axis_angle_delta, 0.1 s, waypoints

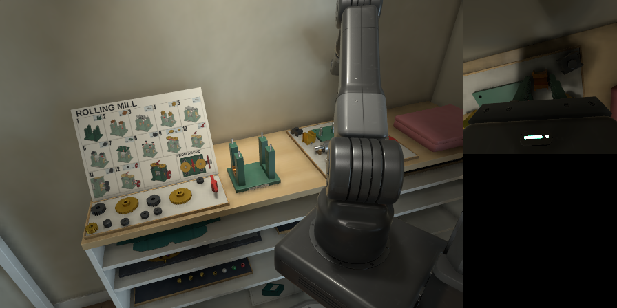R 372 -603 36, 11 -9 -99, -63 -78 0, 38. Camera -110 457 629, 63 -55 -55, -70 -71 -9

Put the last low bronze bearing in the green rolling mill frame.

position: 0.0 0.0 0.0; rotation: -0.82 -0.57 0.09 0.1; gripper: 0.0
